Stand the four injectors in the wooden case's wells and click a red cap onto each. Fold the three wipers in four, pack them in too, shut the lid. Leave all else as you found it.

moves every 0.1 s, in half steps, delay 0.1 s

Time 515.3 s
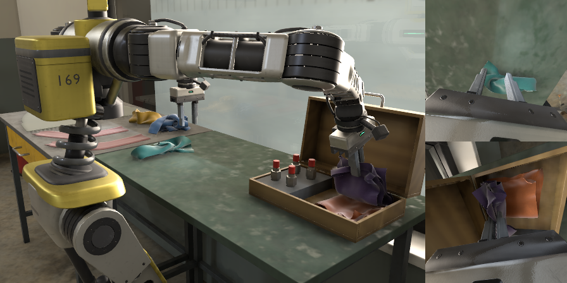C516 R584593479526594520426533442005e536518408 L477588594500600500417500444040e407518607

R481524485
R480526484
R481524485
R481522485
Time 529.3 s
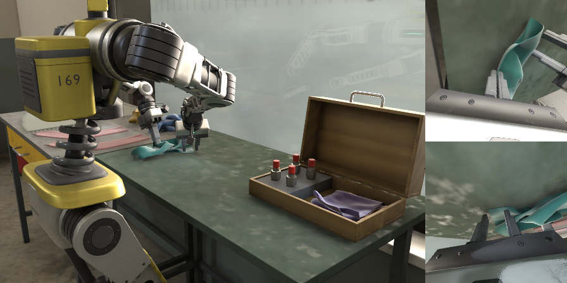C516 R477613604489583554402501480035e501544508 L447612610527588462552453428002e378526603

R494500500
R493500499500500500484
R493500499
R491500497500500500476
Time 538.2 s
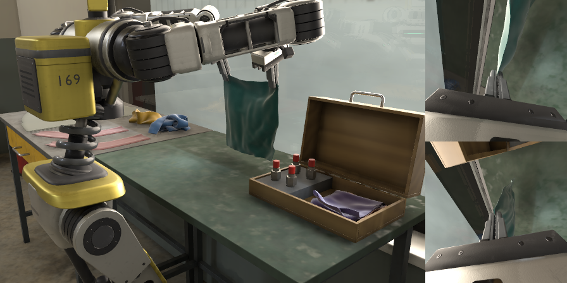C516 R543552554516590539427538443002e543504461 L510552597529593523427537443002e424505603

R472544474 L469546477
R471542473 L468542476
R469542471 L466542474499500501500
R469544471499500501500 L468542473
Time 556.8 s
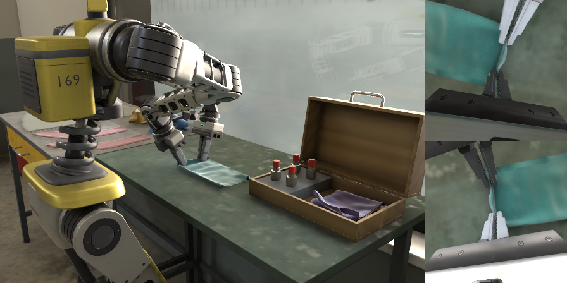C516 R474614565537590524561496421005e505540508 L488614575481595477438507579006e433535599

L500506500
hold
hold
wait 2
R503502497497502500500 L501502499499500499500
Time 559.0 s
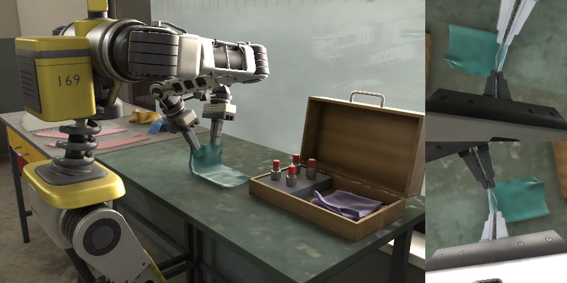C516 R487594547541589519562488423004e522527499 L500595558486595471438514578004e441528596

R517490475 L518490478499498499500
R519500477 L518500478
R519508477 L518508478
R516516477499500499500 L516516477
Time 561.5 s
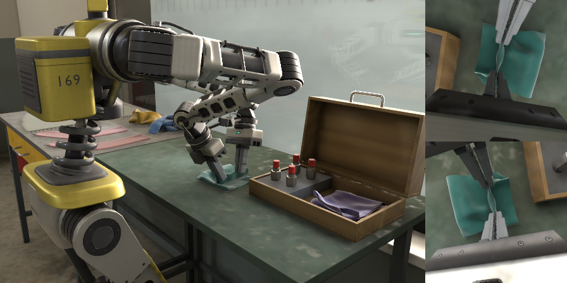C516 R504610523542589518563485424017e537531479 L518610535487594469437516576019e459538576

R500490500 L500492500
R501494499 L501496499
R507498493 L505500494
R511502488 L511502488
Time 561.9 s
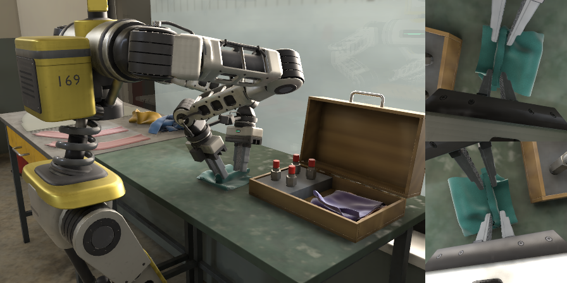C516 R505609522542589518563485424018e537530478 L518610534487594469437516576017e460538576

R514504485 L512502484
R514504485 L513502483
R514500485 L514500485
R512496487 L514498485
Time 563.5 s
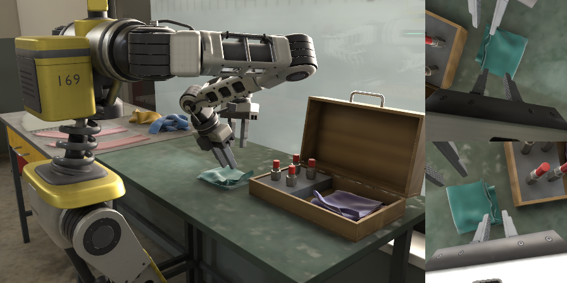C516 R510598517541589518564486424026e542521470 L514591545493597478423509563033e453525587

R500494503497500509500 L465474555514480502500e462464535
R500496503497500509505 L467472554513480501503
R502498504499502507500 L465474552513478501500
R503498503499502507500 L464478551513478501500
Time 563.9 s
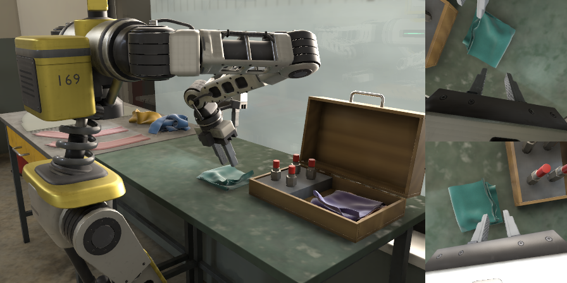C516 R510597518535592516564489424031e543520467 L507585557496599488413503550039e445519594

R504498504497500509500 L463482542510478501500
R502498504497500509504 L460486534507476501504
R502498504499500507500 L459490527504476501500
R502498504500500508500 L460492523501476501500
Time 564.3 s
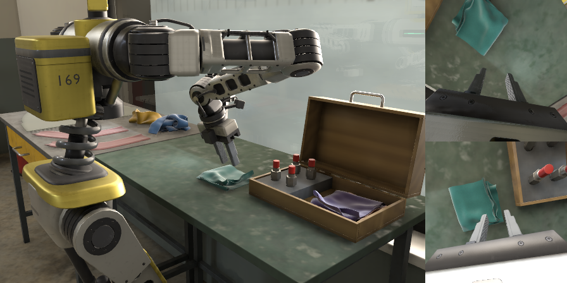C516 R510597518530594515564492424035e543519465 L498582565497600493406500534043e435516600

R502498504499502510500 L460494520501474501500e461484516
R502498504497500509505 L458494521503474500503e458488516
R502498504497500509500 L458494521503476500500e457490514
R502498504497500509500 L458494521501476501500e454496514
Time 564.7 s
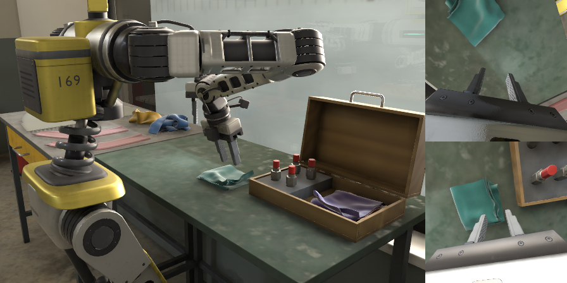C516 R511596519523596514565496424040e544518462 L488581570499600494401500513046e426513604

R503500503497500509500 L458494521501474501500e452498513
R502500504499502507504 L460494523501474501504e455496510
R502502504499502507500 L460494520501476501500e454492509
R504500504497500509500 L460494520501476501500
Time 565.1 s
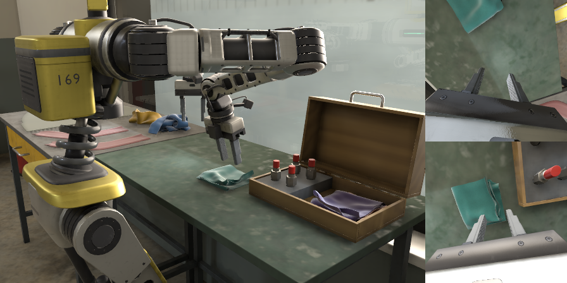C516 R511597520518598512564498423044e544518461 L480579575499600495400499495050e415512606

R504500504497500509500 L460494523503474500500
R503502506497500509503 L458494521503474500504
R503504506496500507500 L458494521501476501500
R503506506495498506500 L458494521501476501500
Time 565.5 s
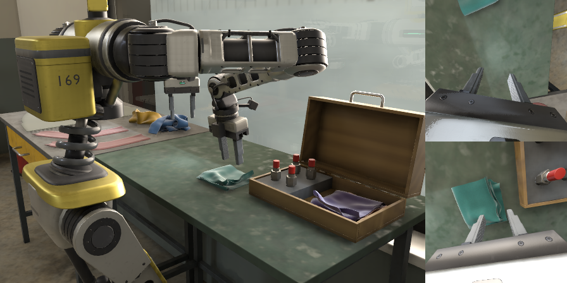C516 R512597521511599510564500423047e545518460 L471578579500600497403499476054e404512607

R505508507495498506500 L458494521501476501500
R506508505495498506500 L460494523503474500504
R507508507495500506500 L460494523504474501500
R507510507495500506505 L458494521503476503500
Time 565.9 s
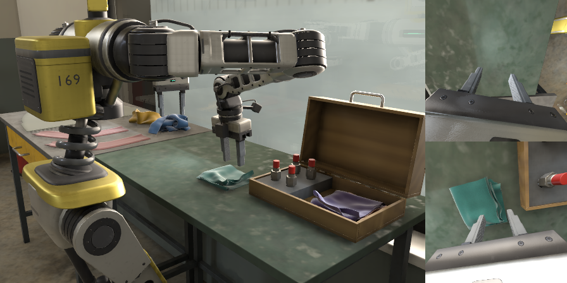C516 R513599523507600506565500424047e544519461 L462577584501600499409500458058e394512607

R506508505495498506500 L464494518501480501500
R504506504496498504500 L472496515500482500500
R504506504497500503500 L479496511500486500500
L485498508501490501504
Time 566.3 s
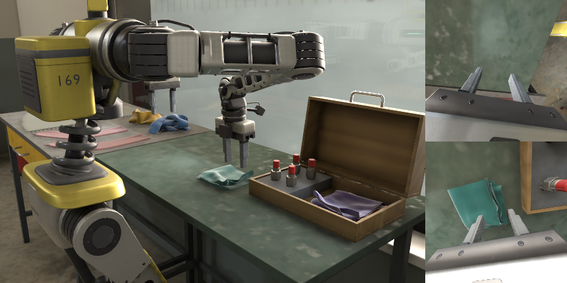C516 R514600524503600503566500424052e544520462 L456576588500600499416500446058e386513605

R501502501
L496500502500500500497
R500500500500500500503
L500500500
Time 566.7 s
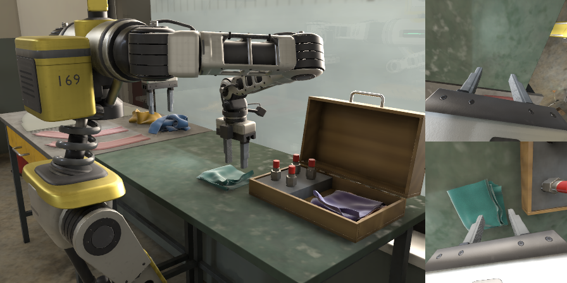C516 R515600524503600502565500424055e544521462 L454575588500600500417500444059e384513605

R500500500500500500494
hold
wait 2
R500506500500500503500
R503514500502500504500
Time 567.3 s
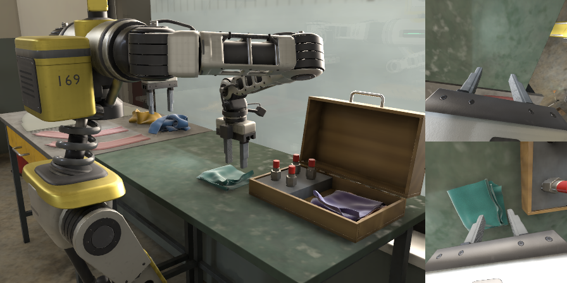C516 R515601524503600503565500424049e544521462 L454576588500600500417500444059e384513605

R507522498502500507500
R508530500503500508503
R508536500503498508500
R507536501505498507496
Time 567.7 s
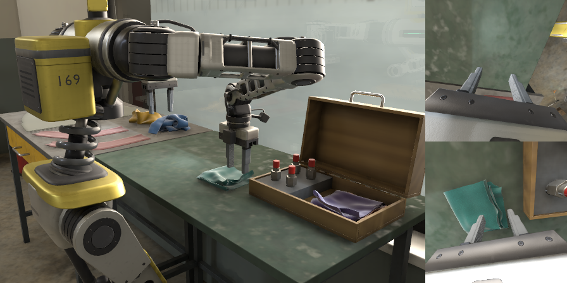C516 R516606524497600504566505425052e544525460 L454576588500600500417500444059e384513605

R503534500
R500528500
R499522501
R500516500
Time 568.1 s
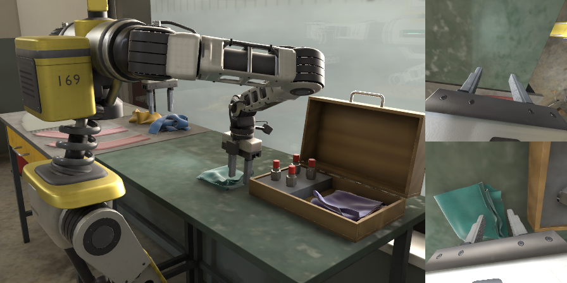C516 R516613524495600506566508425048e544529460 L454576588500600500417500444059e384513605

hold
hold
hold
R500502500
R500504500
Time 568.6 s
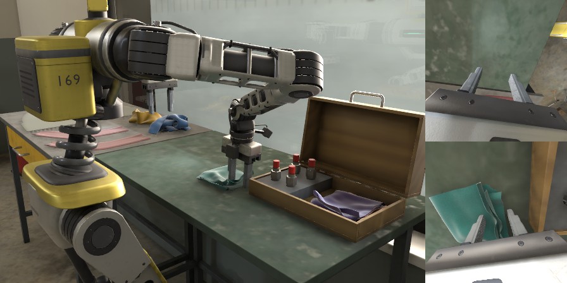C516 R516614524495600506566508425048e544529460 L454576588500600500417500444059e384513605

R500506500
R499508501
R499508501499500501494
R497508503500500503500
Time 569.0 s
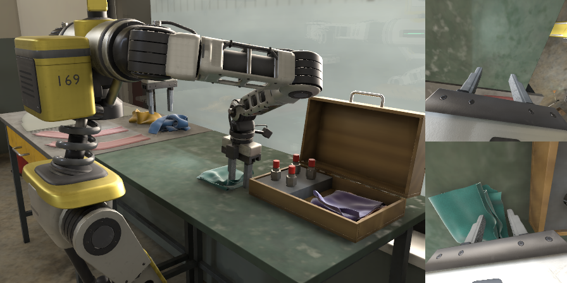C516 R517615524496600505566507425045e543529460 L454575588500600500417500444059e384513605

R495506506503500503493
R493506507
R493506507504500504494
R492506509
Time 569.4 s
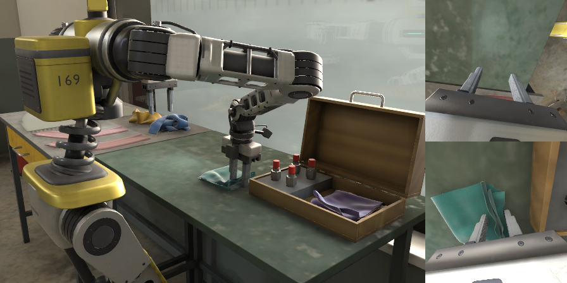C516 R516615525495600506566508425031e543530460 L454576588500600500417500444059e384513605

R493506507504500504494
R492506509
R492506506504500504495
R490504507
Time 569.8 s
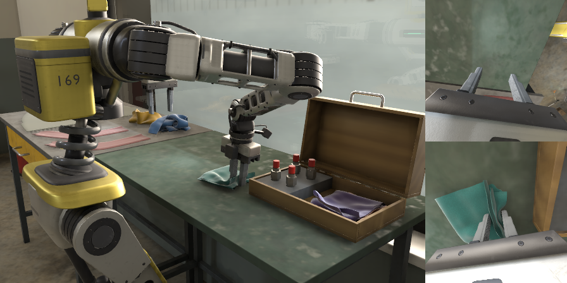C516 R515615526493599508565511425021e543530460 L454575588500600500417500444059e384513605

R493504505504500504493
R493506507506500505500
R496506504507500507495
R493506505509500508500
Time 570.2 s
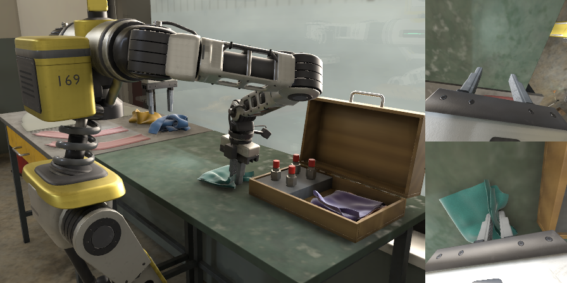C516 R514615527490599512565516425011e543531459 L454575588500600500417500444059e384513605

R494506503507500507497
R493506505
hold
R500500500500500500500
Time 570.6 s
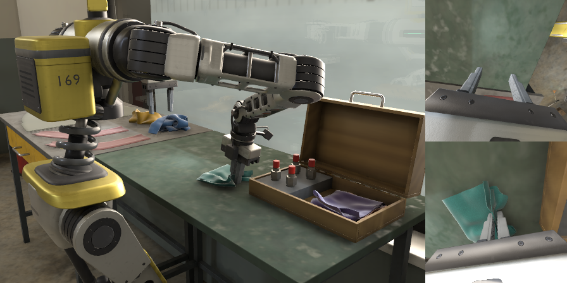C516 R514615527487598515564520426008e544532457 L454575588500600500417500444059e384513605

hold
hold
R500502500500500500505
hold
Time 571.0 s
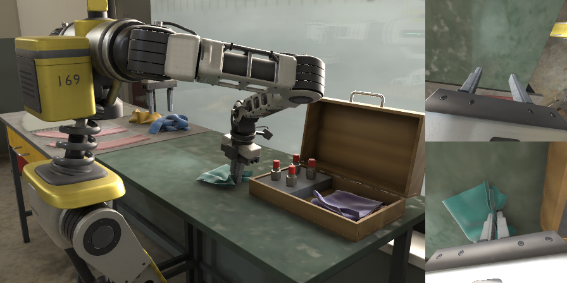C516 R514614527487598515564520426007e544532457 L454576588500600500417500444059e384513605

hold
R500502500500500500497
hold
hold
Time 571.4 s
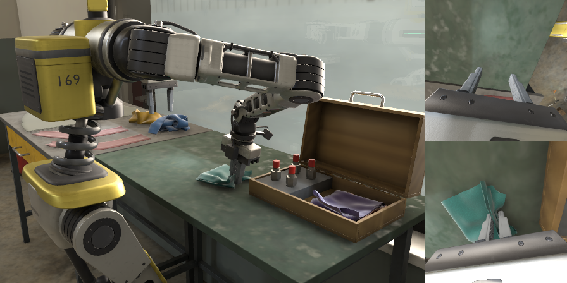C516 R514615527487598515564520426009e544532457 L454575588500600500417500444059e384513605

hold
R499502501
R497502503500500500495
hold
R499502501
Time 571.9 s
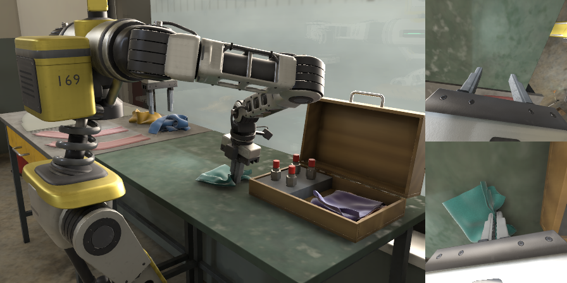C516 R514615528487598516564520426005e544532457 L454575588500600500417500444059e384513605

hold
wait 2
R499492501
R497482503
R495472506
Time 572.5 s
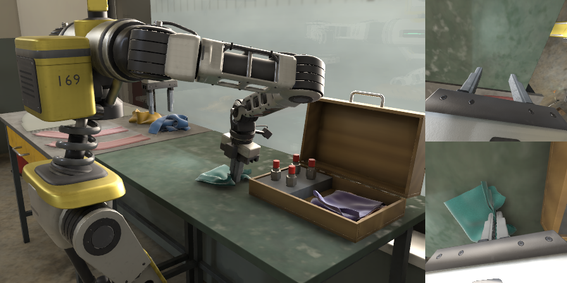C516 R513613528487598515564520426005e544531457 L454576588500600500417500444059e384513605

R493462507
R492454509499500499500
R490452510497502497500
R489452512494506497500
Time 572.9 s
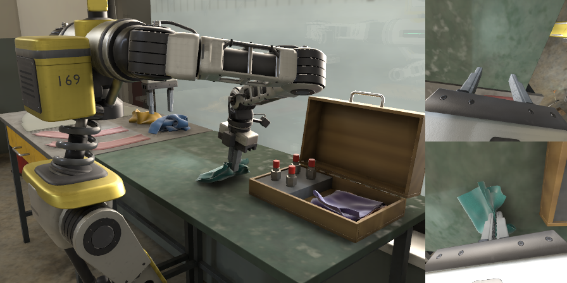C516 R511603530488598515564519426005e544526459 L454575588500600500417500444059e384513605

R488452513491508495500
R488454513490510493500
R486454515488510492500
R486454515488510492500
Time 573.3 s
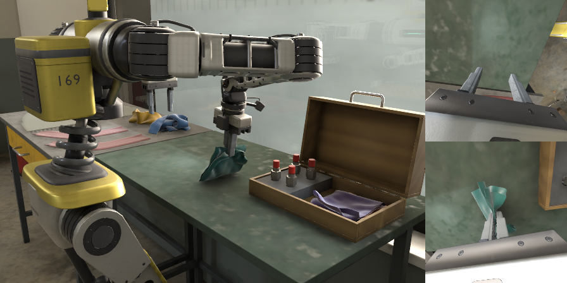C516 R509593533493599508559510420005e543520466 L454576588500600500417500444059e384513605

R486454515490510493500
R489460512493508493500
R490468510493506493500
R493476507493506496500
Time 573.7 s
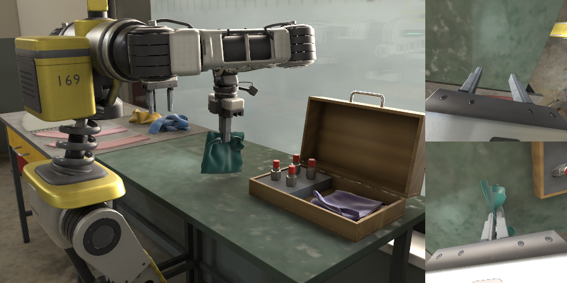C516 R506584535499600502555502416005e541515473 L454575588500600500417500444059e384513605

R495482506
R497490503499502499500
hold
hold
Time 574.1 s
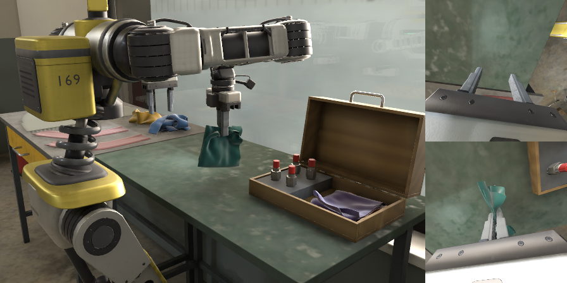C516 R506582536500600500553500415005e540513475 L454576588500600500417500444059e384513605

hold
hold
hold
hold
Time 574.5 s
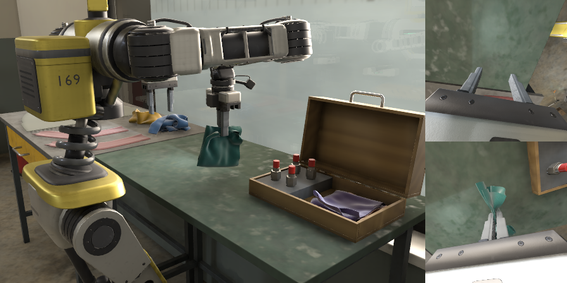C516 R506582536500600500553500415005e540513474 L454576588500600500417500444059e384513605

R506492497500504500500
R511484491500510500500
R516476485500516500500
R521468481500520500500
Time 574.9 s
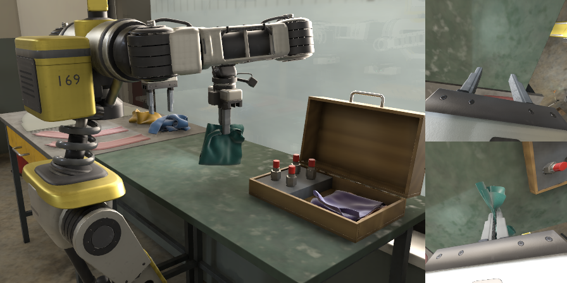C516 R508579534500600500547500412005e541512472 L454576588500600500417500444059e384513605

R525462479500524500500e507472471
R527460476500526500500
R527460473499526501500
R527462473499526501500
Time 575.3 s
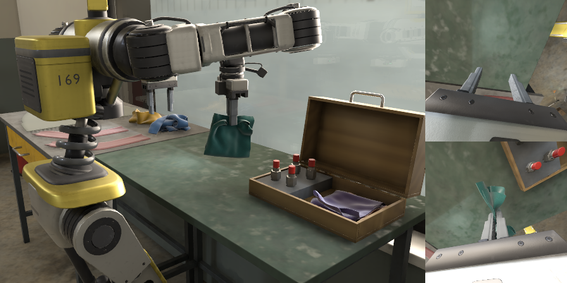C516 R513570529500600500530500405005e543506464 L454576588500600500417500444059e384513605

R530468473499528499500
R531474472499528499500
R531478472500528500500
R533484470500526500500
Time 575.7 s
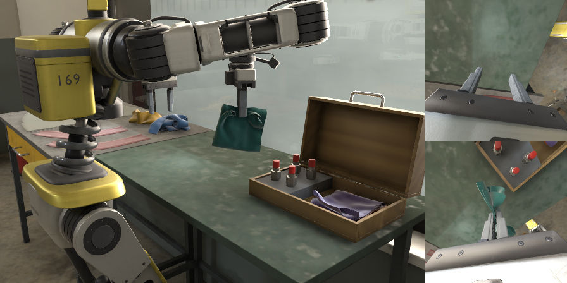C516 R520564523500600500509500400005e544504455 L454576588500600500417500444059e384513605

R533488468500526500500
R533492468500528500500
R536496468500528500500
R536496468499526499500
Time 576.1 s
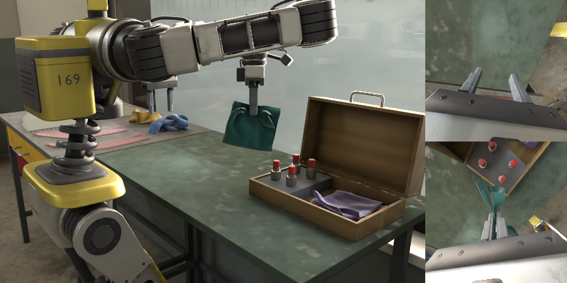C516 R527562516500600500489500401005e545504446 L454576588500600500417500444059e384513605

R536496468499526499500
R536496468500528500500
R537496466500528500500
R540496466500526500500e494494459
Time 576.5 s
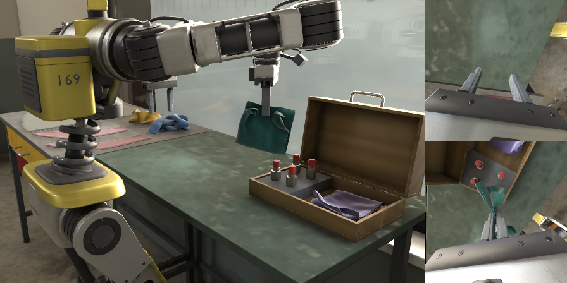C516 R535561509500600500469500405005e545504437 L454576588500600500417500444059e384513605

R544496464500526500500e494500459
R547498464501526499500e494508456
R552500461503524497500e491504456
R557500462504522496500
